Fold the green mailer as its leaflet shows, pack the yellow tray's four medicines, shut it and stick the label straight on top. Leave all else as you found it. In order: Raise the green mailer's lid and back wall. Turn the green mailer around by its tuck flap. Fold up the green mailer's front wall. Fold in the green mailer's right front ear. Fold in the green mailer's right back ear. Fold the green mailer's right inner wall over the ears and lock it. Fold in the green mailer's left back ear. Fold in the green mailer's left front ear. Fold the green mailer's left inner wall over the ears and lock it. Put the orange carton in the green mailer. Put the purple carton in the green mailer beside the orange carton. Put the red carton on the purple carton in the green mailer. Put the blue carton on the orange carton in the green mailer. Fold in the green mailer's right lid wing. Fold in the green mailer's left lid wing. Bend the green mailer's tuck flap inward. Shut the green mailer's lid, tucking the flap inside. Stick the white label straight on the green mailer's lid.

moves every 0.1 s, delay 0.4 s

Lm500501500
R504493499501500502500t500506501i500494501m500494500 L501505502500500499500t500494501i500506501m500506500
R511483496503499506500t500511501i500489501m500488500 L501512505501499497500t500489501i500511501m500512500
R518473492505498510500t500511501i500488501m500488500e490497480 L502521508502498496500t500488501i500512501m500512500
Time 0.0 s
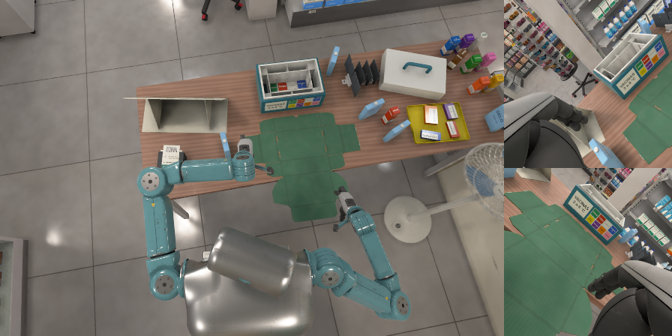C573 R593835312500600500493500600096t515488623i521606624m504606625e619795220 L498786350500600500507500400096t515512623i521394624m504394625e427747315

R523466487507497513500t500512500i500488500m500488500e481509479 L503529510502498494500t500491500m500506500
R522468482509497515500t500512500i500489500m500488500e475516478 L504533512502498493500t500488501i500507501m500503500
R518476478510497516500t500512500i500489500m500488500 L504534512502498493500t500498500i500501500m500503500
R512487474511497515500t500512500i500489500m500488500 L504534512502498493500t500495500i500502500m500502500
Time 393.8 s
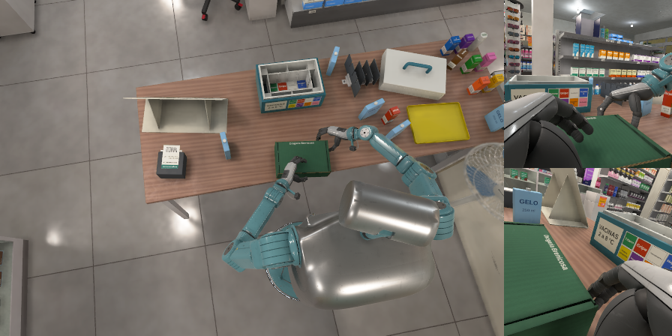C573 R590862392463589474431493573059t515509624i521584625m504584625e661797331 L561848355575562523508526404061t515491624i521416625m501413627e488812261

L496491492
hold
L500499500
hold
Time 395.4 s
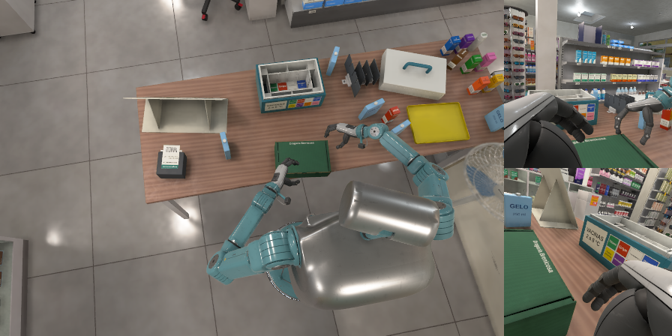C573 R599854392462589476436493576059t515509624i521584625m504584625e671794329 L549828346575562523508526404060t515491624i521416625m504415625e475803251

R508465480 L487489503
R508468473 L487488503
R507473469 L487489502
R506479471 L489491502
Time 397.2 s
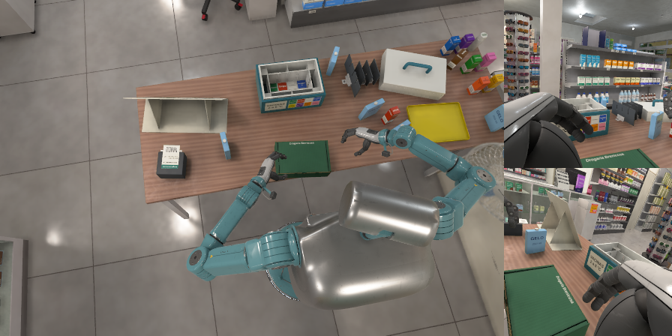C573 R606820371461589476436493576059t515509624i521584625m504584625e697775319 L535817349575562523508526404060t515491624i521416625m504415625e461790254

B498511498
B496517497
B495522495
B494528494
B493533493
B492538493
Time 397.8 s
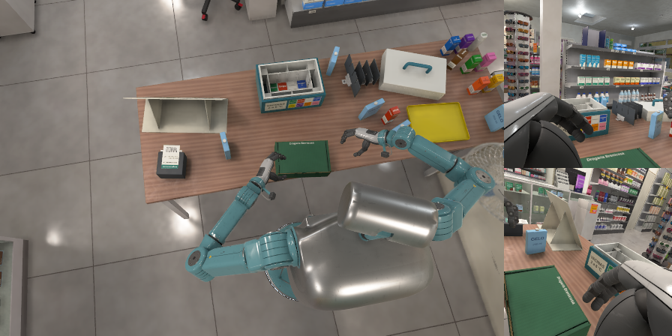C573 R605820370461589476436493577059t515509624i521584625m504584625e695775318 L534817348575562522507526404060t515491624i521416625m504415625e459790254

B492543492
B491547490
R500500500 B490551489
B488555489
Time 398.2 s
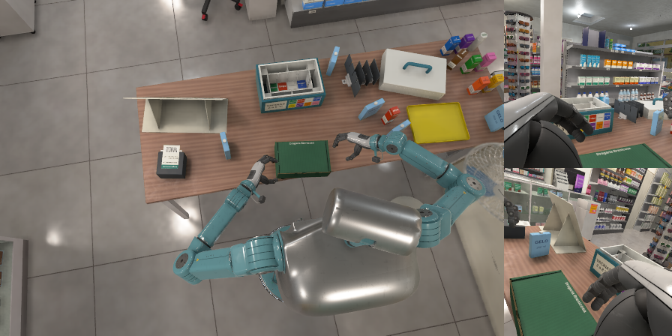C573 R595820365460589477437493578059t515509624i521584625m504584625e685775311 L524817344575562521506526404060t515491624i521416625m504415625e447790251

B488558489
B488562488
B487565487
B486567486
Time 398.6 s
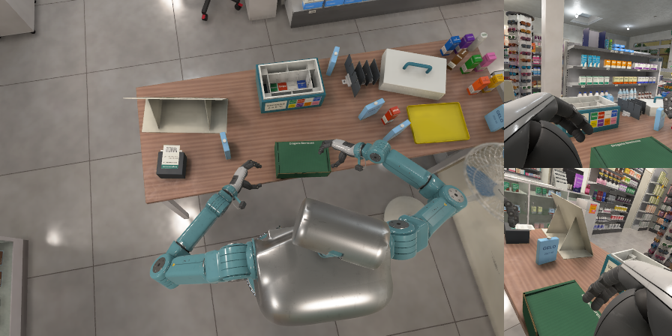C573 R579820358460589478440493579059t515509624i521584625m504584625e667775301 L507817339576562519503526403060t515491624i521416625m504415625e427790248

B486568486
B486569486
B486571486
B486572486
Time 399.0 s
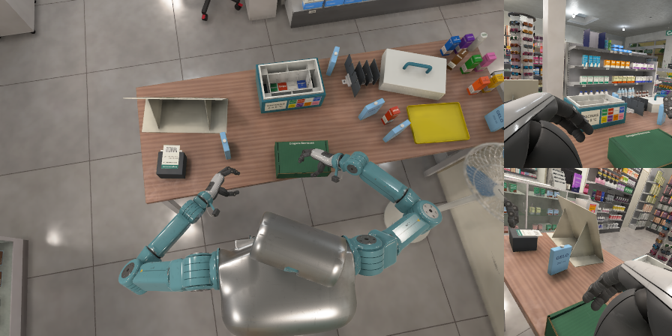C573 R556820348459589479443493582059t515509624i521584625m504584625e642775288 L484817332577562516499526403060t515491624i521416625m504415625e401790244

B486572486
B486571485
B486570485
B486568486
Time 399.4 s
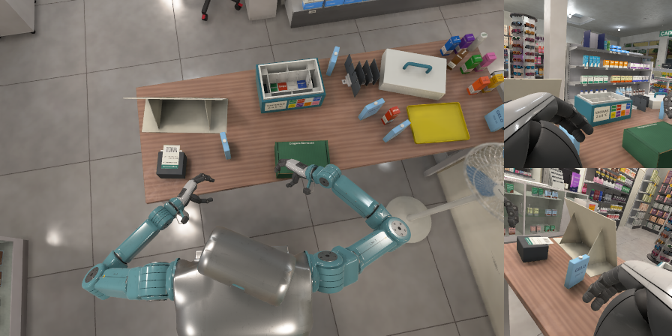C573 R531820338458589481446493584059t515509624i521584625m504584625e614775274 L457817325577562513495526404060t515491624i521416625m504415625e371790241

B486567487
B487565487
B487562488
B488559488
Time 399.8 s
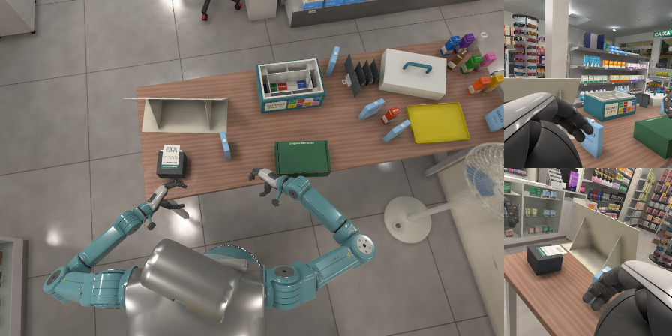C573 R504820328457589483450493586059t515509624i521584625m504584625e584775262 L430817319578562509491526404060t515491624i521416625m504415625e340790239

B489556489
B490552489
B490548490
B491544491
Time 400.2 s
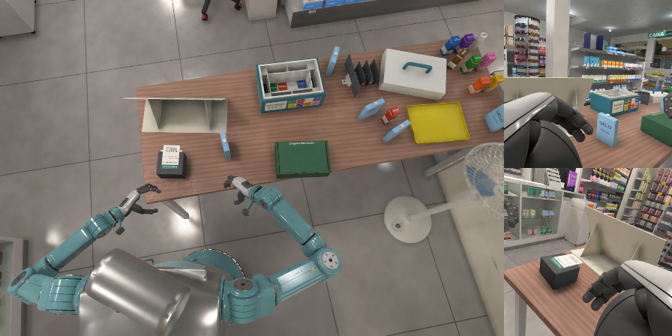C573 R479820321457589485454493588059t515509624i521584625m504584625e557775251 L405817315578562506487526404060t515491624i521416625m504415625e312790238

B492539492
B493534493
B494529495
B495523496
